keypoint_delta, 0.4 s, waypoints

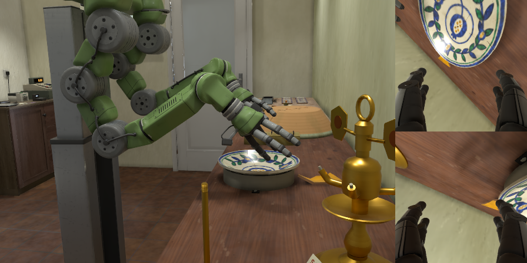R 210 242 951, 74 67 -10, -16 32 93, 126, tips 19 -74 146, 18 74 146, -18 74 146, -18 -74 147. L 212 232 1278, 54 77 -34, -28 55 79, 126, tips 19 74 147, 18 -75 147, -18 -74 147, -18 74 146. Base. Camera 392, -1 19 98, 100 3 0

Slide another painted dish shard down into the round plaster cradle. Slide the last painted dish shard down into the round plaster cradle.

done
